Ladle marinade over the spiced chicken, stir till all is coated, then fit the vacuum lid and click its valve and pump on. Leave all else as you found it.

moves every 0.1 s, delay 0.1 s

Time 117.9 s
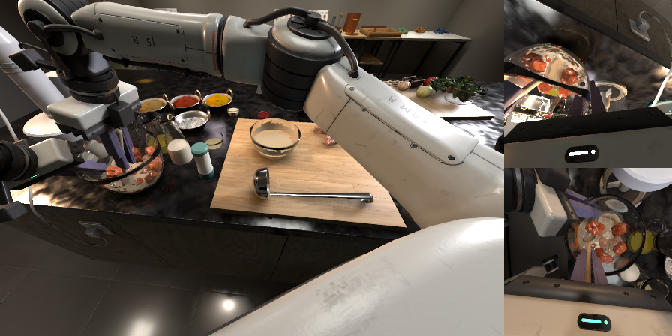C548 R425573320478597500520504598011e514517309 L393588329493578563410522462011e369546218 E478547

R520493519503500493500
R513498525505500495500
R503500529506500499500
R494502528507500502500
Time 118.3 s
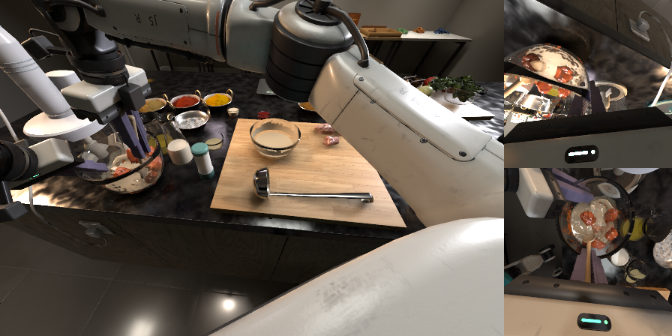C548 R433570329486599504520498598011e514515308 L393588329493578563410522462011e369546218 E478547

R486508522506500505500
R479513515505500508500
R474514505503500509500
R473512495501500510500
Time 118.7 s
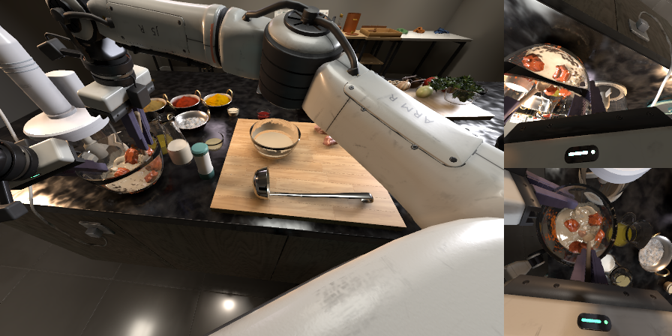C548 R426574337478597511520493598011e511519308 L393588329492578562410522461011e369545218 E478547

R476508484498500509500
R483503477496500506500
R492500471494499503500
R500499468492498500500e505497502
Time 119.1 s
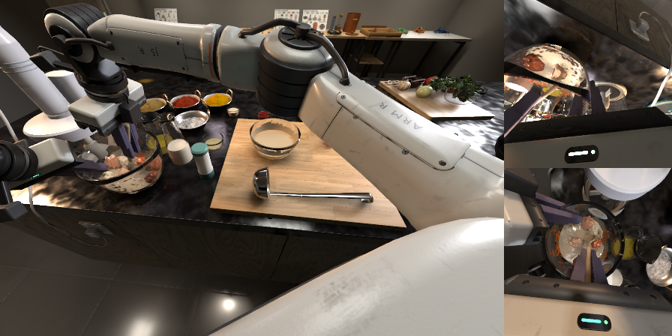C548 R418577329470595509522498598011e511520308 L393588329492578563410522462011e369545218 E478547

R510494472492498497500e505492501
R521491480493499493500e505492501
R527488490495499490500
R527487500497499490500
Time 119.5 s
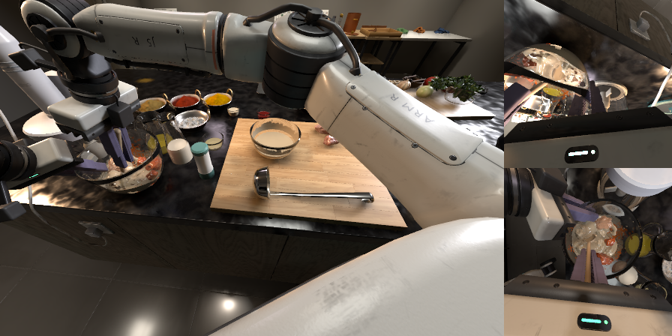C548 R425573321477597502521503598011e514516309 L393588329493577563410522463011e369545218 E478547

R523490510500499491500
R519495521503499493500
R511499528505500496500
R502501530506500499500
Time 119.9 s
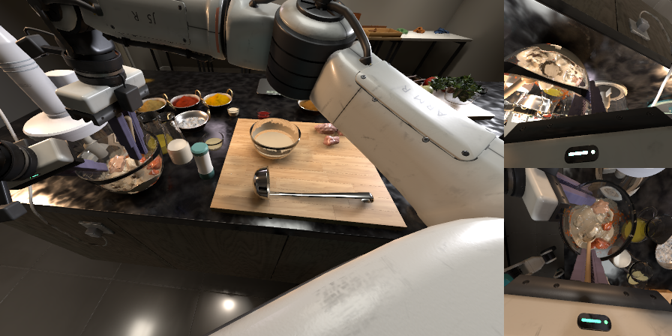C548 R432570327485599503520500598011e514514308 L393588329493577563410522462011e369545218 E478547

R490505525506500503500
R482510520506500506500
R476513510505500508500
R474513502503500510500
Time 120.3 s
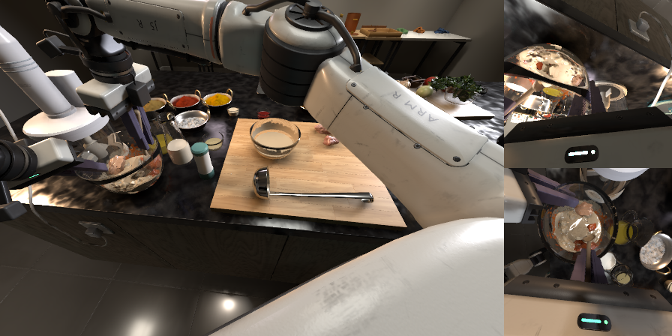C548 R427573337480597511520493598011e512517307 L393588329493578563410522462011e369545218 E478547

R475510489499499509500
R479506480496499508500
R485502471494499505500
R494499468493499503500
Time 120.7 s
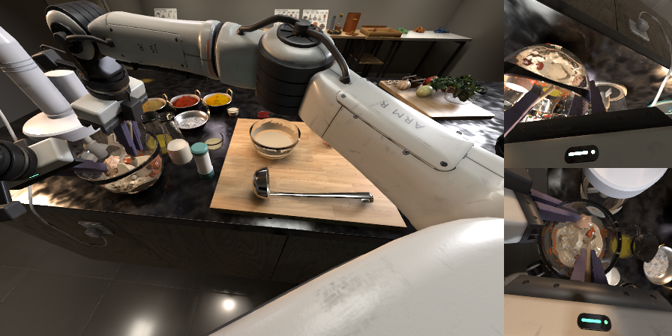C548 R419577332471595510522496598011e511520307 L393588329492578563410522462011e369545218 E478547

R505496469492499499500
R514493473492498495500
R521489479492497492500
R525486488493497491500
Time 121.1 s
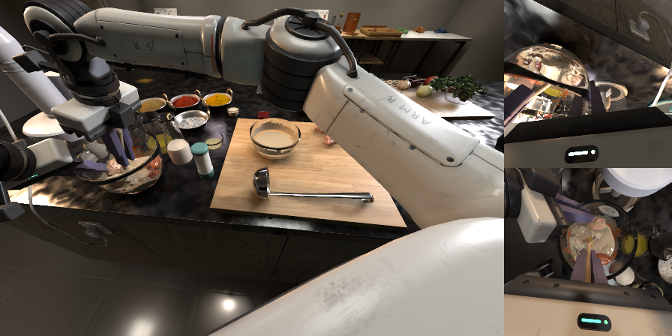C548 R422574323474596505523501597011e514517308 L393588329494578563410522463011e369545217 E478547

R526488499495497491500
R524492510498498491500
R518496515500499493500
R512499514502500494500
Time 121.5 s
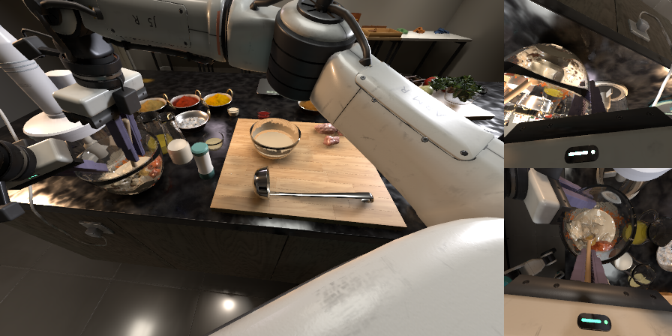C548 R431570325483599502520501598011e515514309 L393588329493578562410522463011e369545218 E478547

R508501509
R505501504
hold
hold
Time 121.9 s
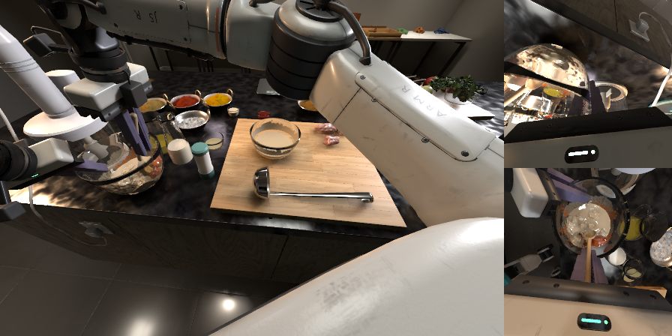C548 R432570328486599504520499598011e514514308 L393588329493578562410522463011e369545218 E478547

hold
hold
hold
hold
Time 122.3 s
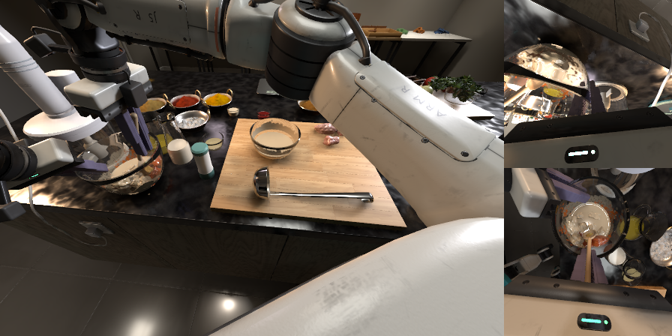C548 R433570328486599504520499598011e514514308 L393588329493578562410522463011e369545218 E478547

hold
hold
hold
hold
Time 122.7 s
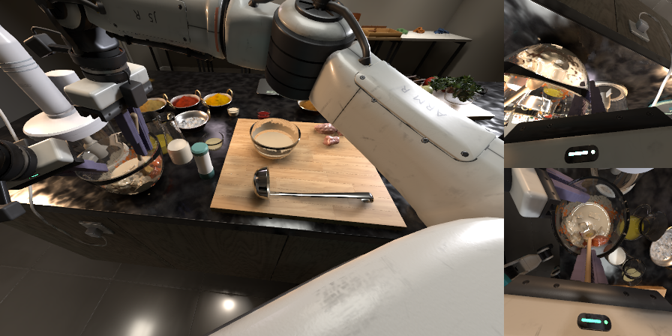C548 R433570328486599504520499598011e514514308 L393588329493578562410522463011e369545218 E478547

hold
hold
R503500502
R504500502 L501504502 B500500501
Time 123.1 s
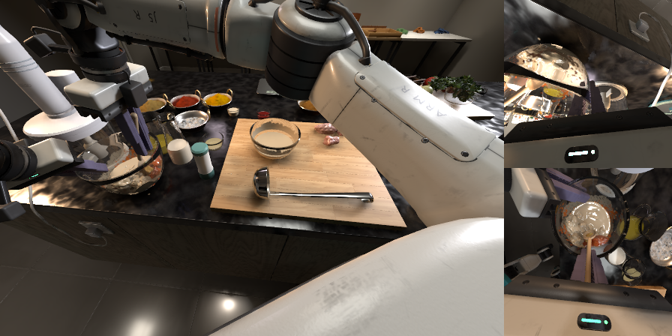C548 R433570328486599504520499598011e514514308 L393588329493578562410522463011e369545218 E478547

R505501502 L502504503500500498500 B500500504
R506501503500501498500 L503504503 B500500507
R507500504 L503504503 B500500510
R508500504500502499500 L504504504500501499500 B500500512
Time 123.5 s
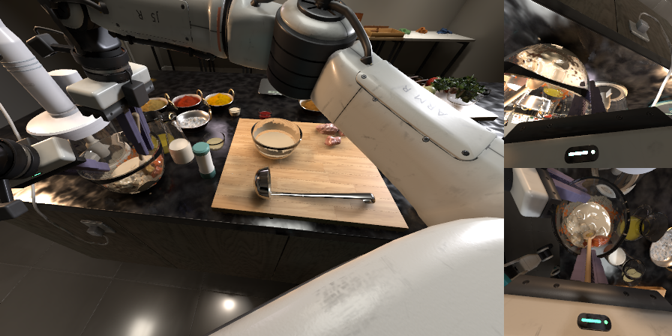C548 R434570329486599504521499598011e515514309 L395588330494577563410523463011e369546219 E478547

R509500504500502499500 L504504505 B500500515
R510500506500503498500 L505503506498502500500 B500500518
R511500506500503498500 L506503507498502500500 B500500520
R513501507500503499500 L508503509499503500500 B500500521
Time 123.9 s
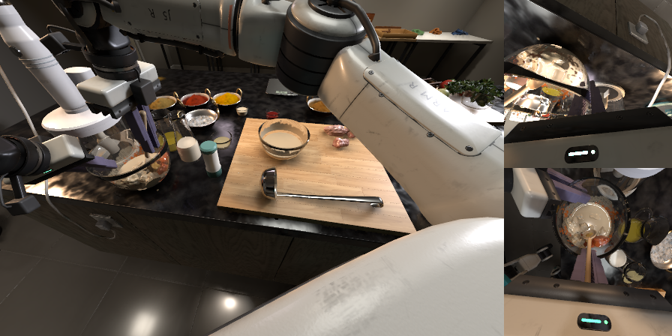C548 R438570331487599505525499597011e519514311 L399588334497578563409524466011e371546224 E478547

R516501508500504499500 L511503510499503501500 B500500521
R517500509500504499500 L513503512499503501500 B500500522
R518500509500504499500 L514503512499504500500 B500500523
R518501508500504498500 L513503512499504500500 B500500522
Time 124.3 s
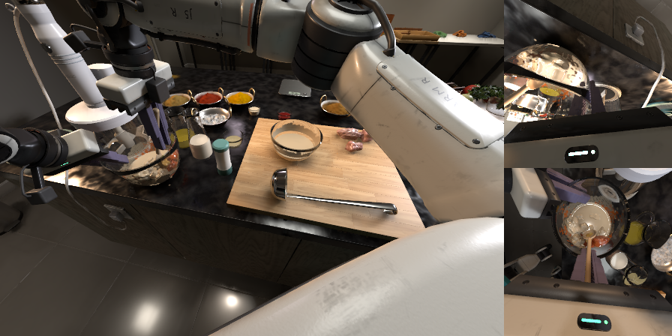C548 R445570335486599506530499595011e527513315 L406588340501577563407524472011e373547230 E478547

R518501508499504498500 L514503512499504500500 B500500521
R519500508499504499500 L515503512499504500500 B500500521
R519500508500504499500 L515503512499504500500 B500500519
R517500507500504498500 L514503511499503501500 B500500517
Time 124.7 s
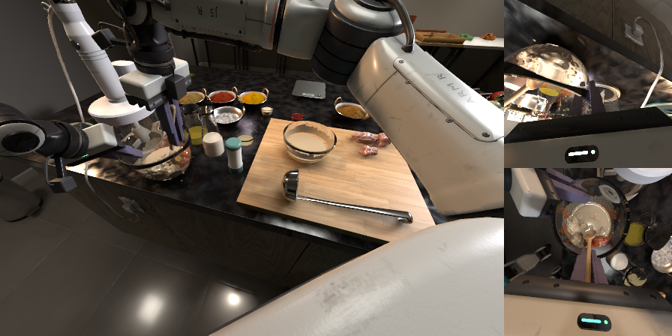C548 R453570338487599506536499593011e534513317 L414588346505577563405524478011e376548237 E478547

R517501506500504498500 L513503510499503500500e508498515 B500500515
R516501506500504499500 L513504509499503500500e507497513 B500500513
R514501505500503499500 L512503509500503500500 B500500510
R512501504499503498500 L511504508500502499500 B500500506
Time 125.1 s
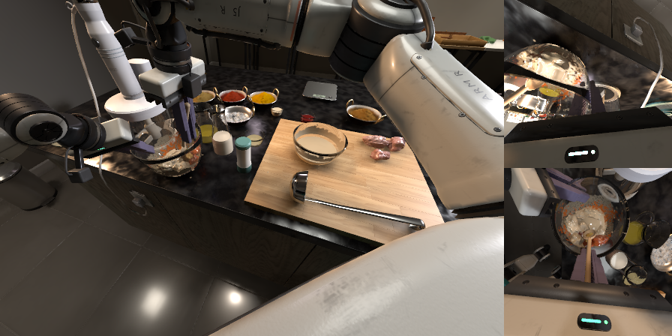C548 R458570341487599507540499591011e540513319 L420588349506578562404522482011e379547243 E478547

R510501504 L510504507500501498500 B500500503
R509501503499502498500 L509504506500501498500
R508500502 L507504504
R506500501 L506504503
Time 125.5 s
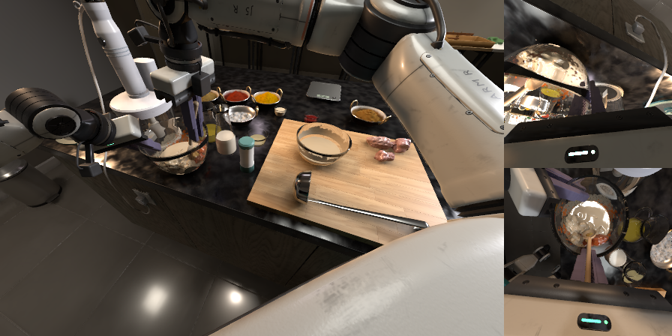C548 R462570342487599507543499590011e543512320 L423588352508578562403521485011e381547246 E478547

hold
hold
hold
R500500500500500500500 L500498500499500497500
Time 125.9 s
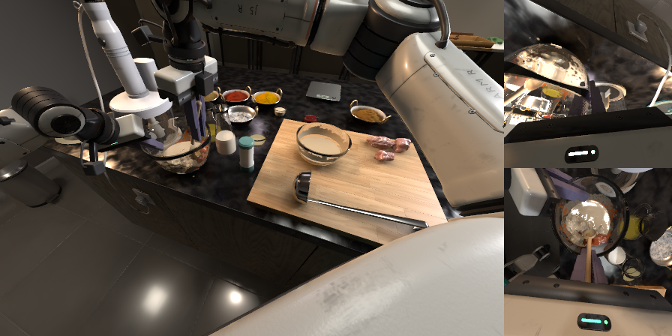C548 R463569342488599507543499590011e544512320 L424588352508578562403521485011e382547247 E478547

hold
R501500500
hold
hold
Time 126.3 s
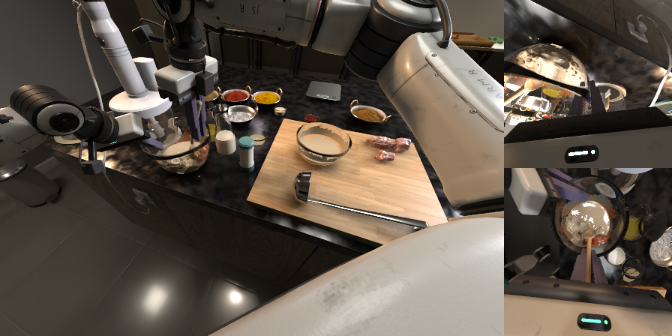C548 R463569342487599507543499590011e545512320 L424588352508579561404521485011e382547247 E478547

hold
hold
hold
hold
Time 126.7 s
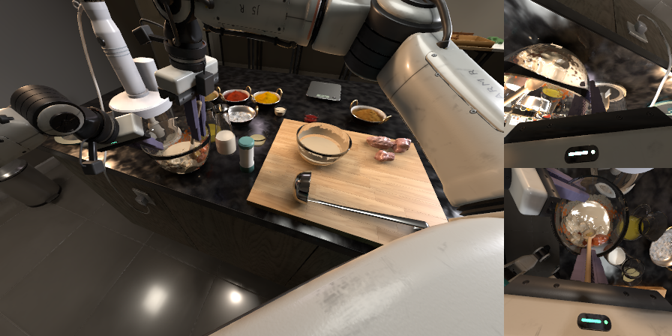C548 R463569342487599507543499590011e545512320 L424588352508579561404521485011e382547247 E478547

R500500500500500499508
R499499501500500500500
R497497502500500501500
R494494504501500503500
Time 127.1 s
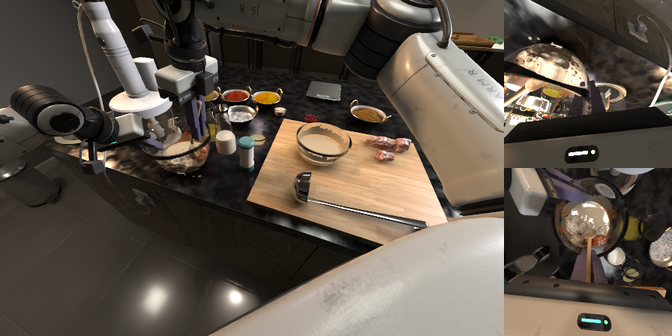C548 R463569343486599507543500590011e545513320 L424588352508579561404522485011e382547247 E478547

R490492506503500505500
R486493508504500507500
R484496509503501508500
R482500511504502509500
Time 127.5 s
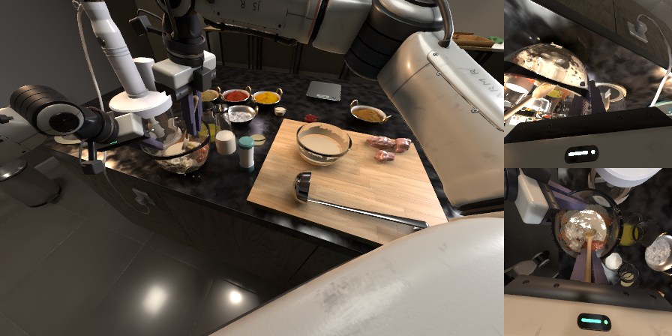C548 R458567345478597511544500590011e545513320 L424588352508579561404522485011e382547247 E478547

R481502512504502509500
R481503511504501508500
R482501510504501507500
R486497508
